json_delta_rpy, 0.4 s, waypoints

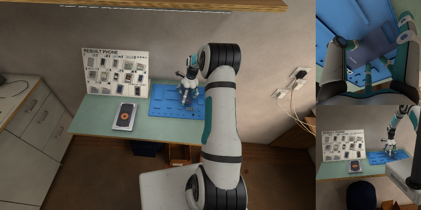R 669 -142 34, 0 0 -100, -25 -97 0, 65, tips 0 -41 146, 97 -32 141, 24 33 146, -24 33 146, -102 -33 139. Base. Camera 17 173 817, 60 -10 -80, -17 -99 0

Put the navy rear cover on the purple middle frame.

{"arm": {"position": {"x": -0.1, "y": -0.6, "z": 2.0}, "grip": 0.32, "thumb": {"thumb_x": 0.0, "thumb_y": 3.6, "thumb_z": -0.4}, "index": {"index_x": -3.8, "index_y": 1.2, "index_z": 1.8}, "middle": {"middle_x": -1.9, "middle_y": -2.3, "middle_z": -0.8}, "ring": {"ring_x": 1.8, "ring_y": -3.0, "ring_z": -0.8}, "little": {"little_x": 0.5, "little_y": 0.1, "little_z": 0.5}}, "base": {"forward": 0.2, "left": 0.0, "turn_left": 0.0}}
